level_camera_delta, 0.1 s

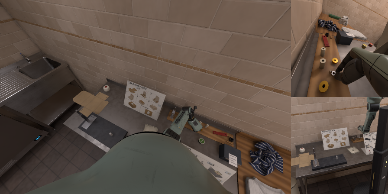R 481 929 335, 24 96 14, 54 -1 -84, 0, tips 19 43 149, 23 61 150, 8 53 76, -13 51 68. Base. Head 6 53. Camera 963, 0 80 60, 100 0 0

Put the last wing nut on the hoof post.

R500500500t502512496i501490496m500500500r500500500 B500500500
